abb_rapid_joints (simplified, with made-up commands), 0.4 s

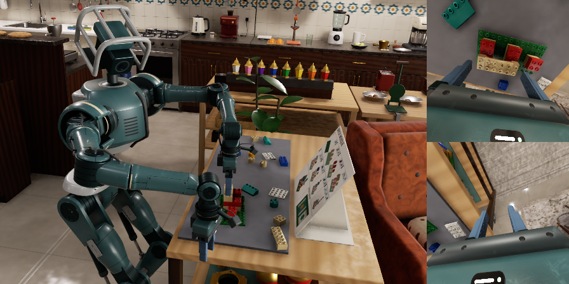R joints 96 55 -105 79 -85 80 25, 524 -379 86, 0 0 -100, -5 -100 0, 43. L joints 95 10 -100 79 -84 82 82, 486 -9 100, 0 0 -100, 23 -97 0, 107. Torso joints 371. Base. Camera 790 -1253 811, -26 88 -39, 95 30 3
T_ROB_R: MoveAbsJ [95.9,55.4,-105.1,78.7,-84.7,80.3,25.4], v10, fine, tool0;
T_ROB_R: g_MoveTo 43.3;
T_ROB_L: MoveAbsJ [94.8,9.6,-100.1,79.0,-83.6,81.7,82.1], v10, fine, tool0;
T_ROB_L: g_MoveTo 107.3;
Set_torso [371.2];
Set_base [0.0,0.0,0.0];

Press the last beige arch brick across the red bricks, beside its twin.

T_ROB_R: MoveAbsJ [95.8,55.4,-105.1,78.6,-84.7,80.3,25.4], v10, fine, tool0;
T_ROB_L: MoveAbsJ [96.6,9.5,-100.6,78.6,-81.4,82.0,81.4], v30, fine, tool0;
Set_base [0.2,0.1,0.0];
